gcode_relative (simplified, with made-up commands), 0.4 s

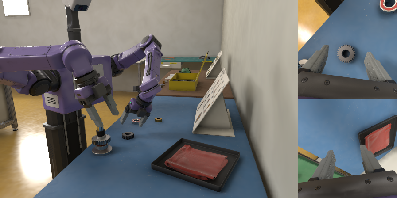R 517 -283 214, 25 26 -93, 12 95 30, 58. L 383 6 75, -54 2 -84, 52 79 -32, 82. Base. Camera 1025 -782 466, -55 79 -27, 83 56 -2

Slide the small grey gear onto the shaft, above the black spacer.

T1 G91 G1 X7.0 Y-6.2 Z-8.9 A3.3 B1.4 C-3.7 S58.1
T2 G91 G1 X-10.4 Y-9.4 Z-16.6 A17.6 B4.8 C17.6 S82.4
